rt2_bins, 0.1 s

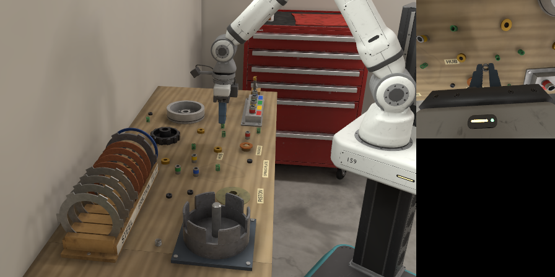R 306 -421 80, 1 -1 -100, -84 -54 0, 12. Base. Camera 1360 407 666, -69 -58 -44, -64 76 0

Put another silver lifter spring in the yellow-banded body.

0 111 125 131 128 128 128 254 128 128 128
